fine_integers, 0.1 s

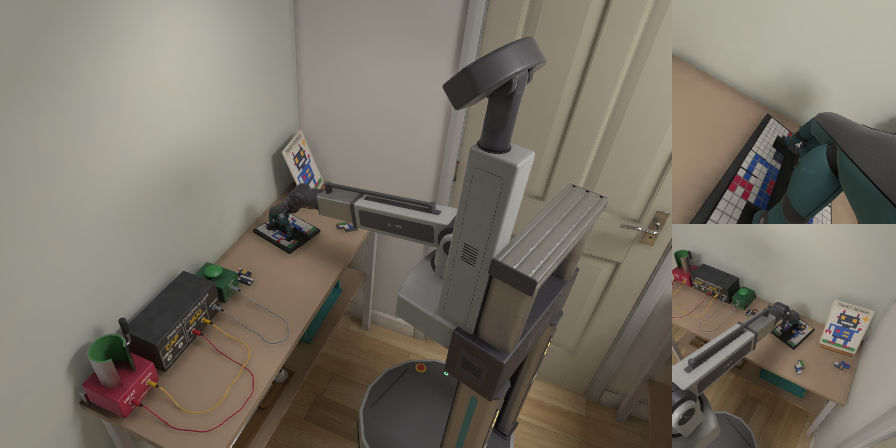R 748 110 46, 1 0 -100, 100 3 1, 56, tips 15 -4 122, 15 98 120, 6 36 86, -9 30 76, -18 32 67. Base. Camera -411 1045 1227, 53 -58 -62, -73 -68 1
74836,10977,4618,21857,22415,57,5604,1474,-415,12206,1485,9796,12019,621,3583,8557,-857,3018,7601,-1814,3235,6736,0,0,0

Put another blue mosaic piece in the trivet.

74476,7855,5620,23175,21030,42,5591,1486,-463,12207,1484,9821,12060,636,3574,8615,-872,3069,7736,-1809,3273,6877,8,-4,0
